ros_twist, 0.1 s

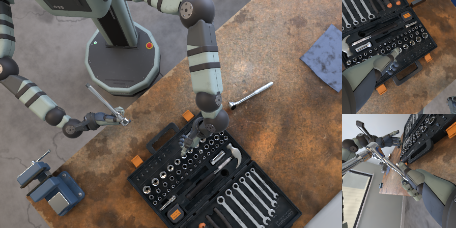R 445 201 128, -80 53 29, 38 81 -45, 0, tips 54 81 66, 19 36 48, 4 36 44, -10 35 40. L 551 389 137, -10 -82 -56, -57 -42 71, 0, tips 54 -81 67, 19 -67 88, 4 -70 93, -11 -66 88. Camera 568 378 984, -11 -1 -99, -6 100 0

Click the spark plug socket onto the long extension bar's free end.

right_twist: {linear: {x: 0.000, y: 0.000, z: 0.000}, angular: {x: 0.00, y: 0.00, z: 0.00}}
right_gripper: {position: 0.000}
right_thumb: {thumb_x: 0.000, thumb_y: 0.000, thumb_z: 0.000}
right_index: {index_x: 0.000, index_y: 0.000, index_z: 0.000}
right_middle: {middle_x: 0.000, middle_y: 0.000, middle_z: 0.000}
right_ring: {ring_x: 0.000, ring_y: 0.000, ring_z: 0.000}
left_twist: {linear: {x: 0.058, y: 0.130, z: -0.056}, angular: {x: 0.63, y: -0.76, z: -0.99}}
left_gripper: {position: 0.000}
left_thumb: {thumb_x: 0.000, thumb_y: 0.000, thumb_z: 0.000}
left_index: {index_x: 0.000, index_y: 0.000, index_z: 0.000}
left_middle: {middle_x: 0.000, middle_y: 0.000, middle_z: 0.000}
left_ring: {ring_x: 0.000, ring_y: 0.000, ring_z: 0.000}
